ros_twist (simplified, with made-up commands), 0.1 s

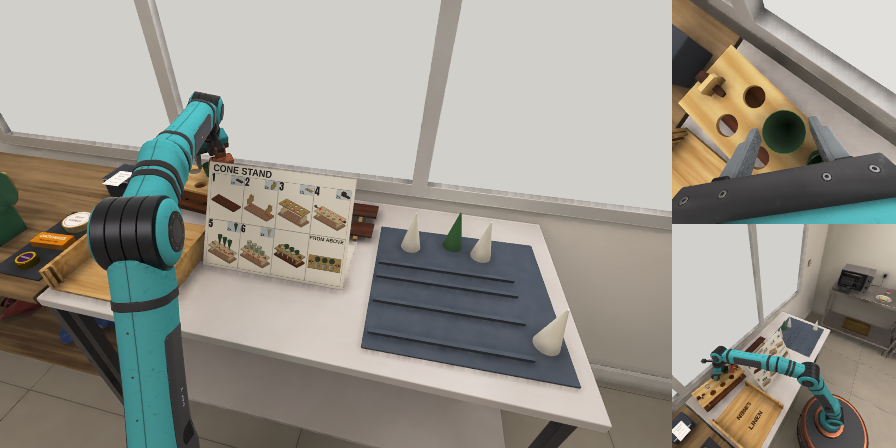R 917 340 142, 25 30 -92, 76 -65 -1, 64. Camera -16 -319 700, 77 18 -61, 24 -97 1

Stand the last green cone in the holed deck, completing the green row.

twist: {linear: {x: 0.003, y: -0.175, z: 0.125}, angular: {x: -0.06, y: -0.13, z: 0.14}}
gripper: {position: 0.064}
